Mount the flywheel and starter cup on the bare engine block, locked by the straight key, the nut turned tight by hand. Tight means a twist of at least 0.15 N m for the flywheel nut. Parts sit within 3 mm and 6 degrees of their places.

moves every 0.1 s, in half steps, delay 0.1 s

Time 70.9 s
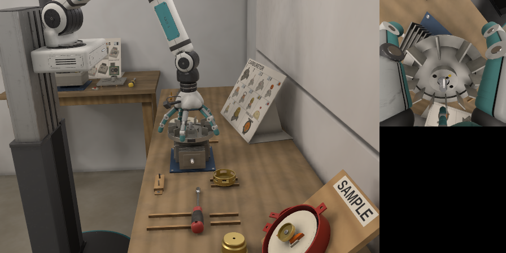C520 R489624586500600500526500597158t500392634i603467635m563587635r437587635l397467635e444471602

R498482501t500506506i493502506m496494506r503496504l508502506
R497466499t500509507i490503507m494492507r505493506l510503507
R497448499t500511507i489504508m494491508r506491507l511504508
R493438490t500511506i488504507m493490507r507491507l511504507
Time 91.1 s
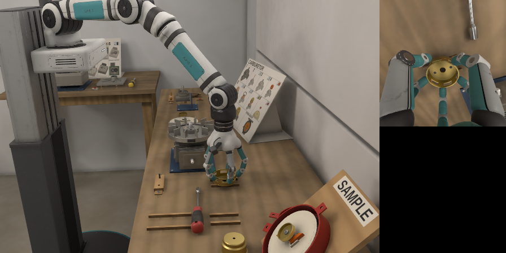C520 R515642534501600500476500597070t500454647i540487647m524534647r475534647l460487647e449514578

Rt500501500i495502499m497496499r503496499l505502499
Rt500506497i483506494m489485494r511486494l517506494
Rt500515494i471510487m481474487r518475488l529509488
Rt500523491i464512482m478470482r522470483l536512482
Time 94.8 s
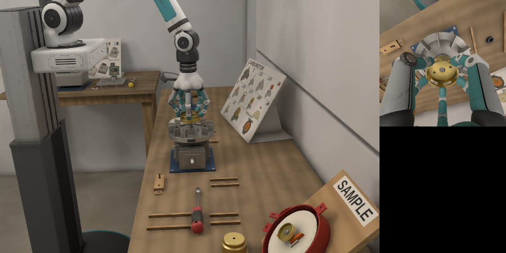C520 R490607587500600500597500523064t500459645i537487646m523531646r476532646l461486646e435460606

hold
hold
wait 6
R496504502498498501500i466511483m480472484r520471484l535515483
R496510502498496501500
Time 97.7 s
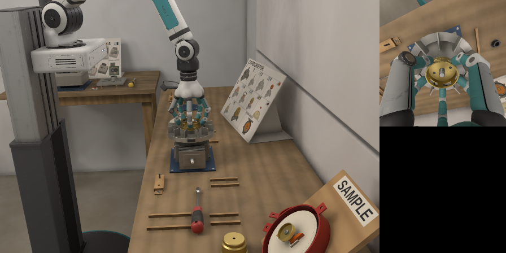C520 R490614587500600499596500528071t500455645i540486647m525534647r474535646l457485647e439465605

Rr498503500l497499500
Ri504499500m502503500r498503500l497499500
R500496500t500500501i503499500m502503500l498500500
R500488500t500500501
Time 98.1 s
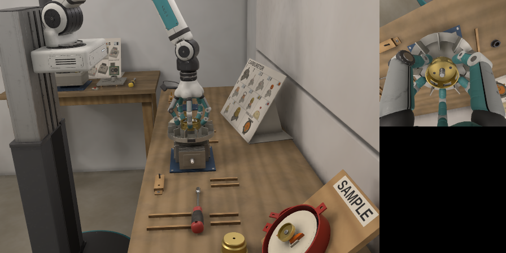C520 R490614587500600499596500528077t500453646i544485647m527537647r472538647l455484647e439465605

R498478501i502500500
R497462503t500499500m501501500
R499450512500496500500t500499500
R501450537501488502500
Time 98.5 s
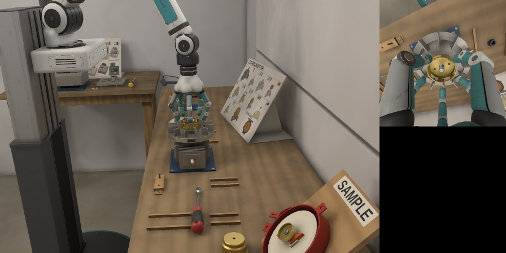C520 R490607588501600499596500529079t500452646i546485647m528539647r472538647l454485647e435460607

R507460563501476502500
R510480585500460500500
R511500596500446500500
R511516596501436502500
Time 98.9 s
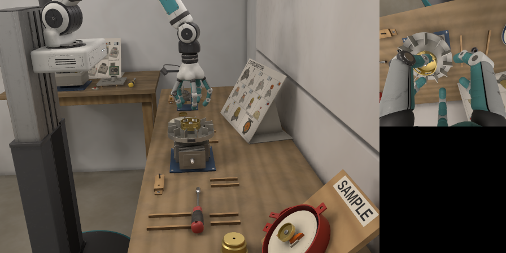C520 R492602605500600498584501555079t500452646i546485647m528539647r472538647l454485647e434457616

R510528590503432501500
R509540582502430499500
R506548576502428499500
R505560570502430499500
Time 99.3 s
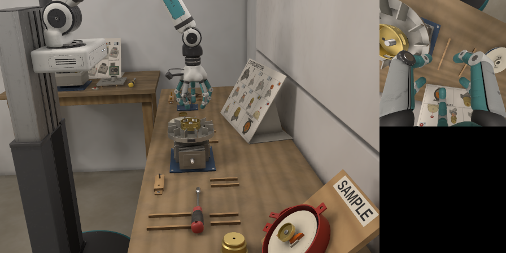C520 R495611624500600499543501590080t500452646i546485647m528539647r472538647l454485647e440462626

R507572563502434499500
R504582548502442499500
R502582534502456499500
R500574520502472499500
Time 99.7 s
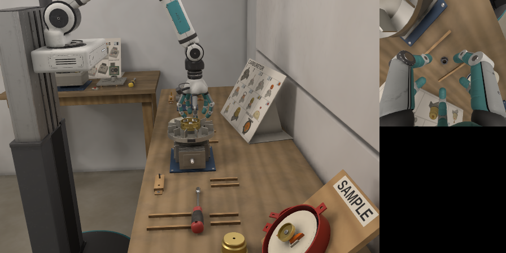C520 R496628636500600500501500600080t500452646i546485647m528539647r472538647l454485647e450475632

R500562509502484499500
R498542501
R497524499
R497510499
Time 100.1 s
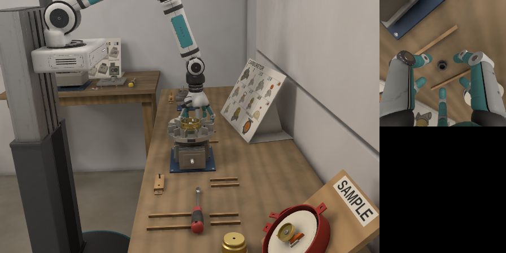C520 R496639638500600500494500600080t500452646i546485647m528539647r472538647l454485647e455483633

hold
hold
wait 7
R498506496t500501500i498501500m499499500r501499500l502501500
R498514495t500505500i495502500m497496500r503496500l505502500
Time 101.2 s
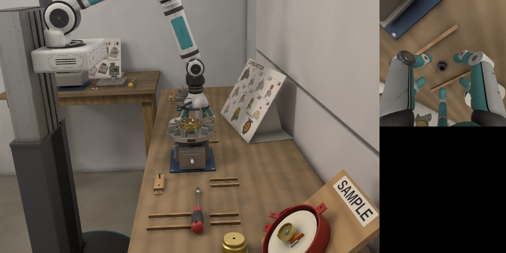C520 R496640637500600500494500600079t500452646i546485647m528539647r472538647l454485647e455484633

R498522495t500508500i492503500m495493500r505493500l508503500
R498528496t500510500i490503500m494491500r507491500l510503500
R498524496t500511500i489504500m493490500r507491500l511504500
R498516496t500511500i489504500m493490500r507491500l512504500
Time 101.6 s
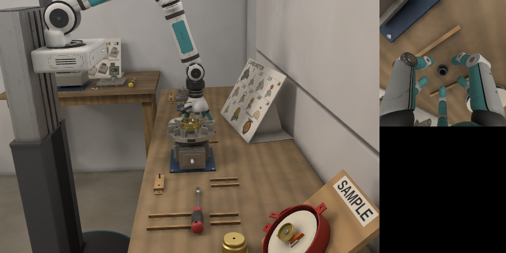C520 R496645637500600500494500600061t500461646i537488647m523531647r477531647l463488647e457489633

R499508498t500511500i489504500m493490500r507491500l512504500
Rt500511500i488504500m493490500r507490500l512504500
Rt500511501i488504500m493490500r507490500l511504500
Rt500505500i496501499m498497499r502497499l504501499
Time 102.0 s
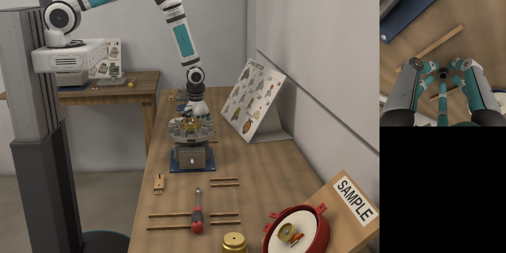C520 R496647637500600500494500600034t500475646i524492647m515520647r485520647l476492647e458490633

Rt500507497i489503495m493491495r507491495l512504495
Rt500502500i498500500m498498500r501498500l502501500
Rt500504501i497501501m498498501r502498501l503501501
Rt500504498i494502497m496495497r503496497l507502496
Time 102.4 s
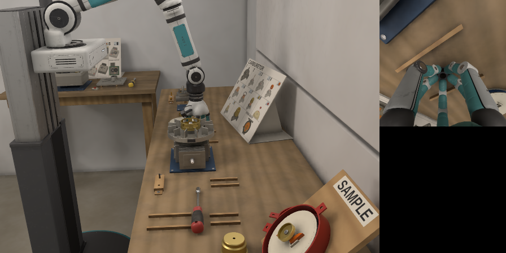C520 R496647637500600500494500600022t500481646i518494646m511515646r489515646l482494646e458490633

Rt500513492i481506488m489484488r511485488l520506487
Rt500518487i475508481m485478481r515479481l526508480
Rt500517489i476507483m486480483r514481485l524507483
Rt500519487i474508480m484478481r515480483l527508480
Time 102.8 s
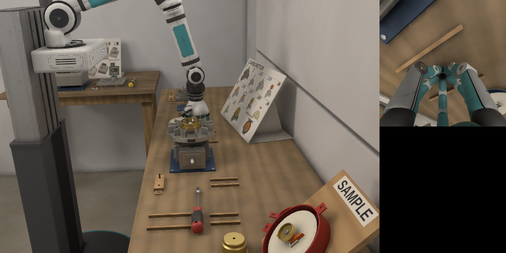C520 R496647637500600500494500600017t500483645i516495645m510513645r491513644l484495645e458490633

Ri473508480m484478481r515479483l527508480
R498498496t500520487i473508479m484478480r515479482
hold
hold
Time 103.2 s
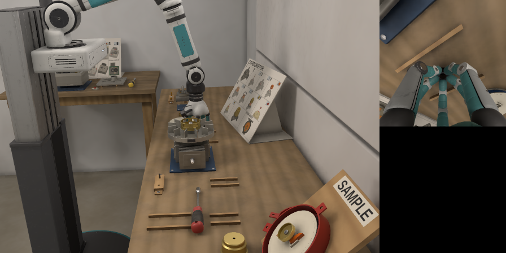C520 R496647637500600500494500600017t500483645i516496645m509513644r491513644l484495645e458490633

hold
R497488499
R497478499
R499462498498498501500
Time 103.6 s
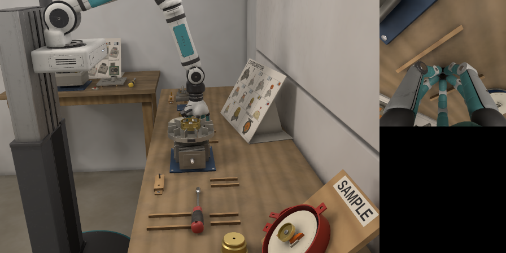C520 R496645637500600500494500600017t500483645i516496644m509513644r490513644l484495645e457488633

R499444494498496501500
R496426486500490500500
R496416476502480499500i473506480m485477481r515480483
R492412462500470500500
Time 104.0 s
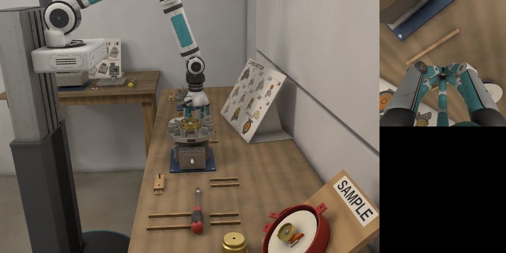C520 R496632635500600500488500599017t500483645i516496644m509513644r490513644l484495645e451476631

R490414450500462500500
R490420439500456500500l528507479
R489428428500452500500
R488438420498450501500
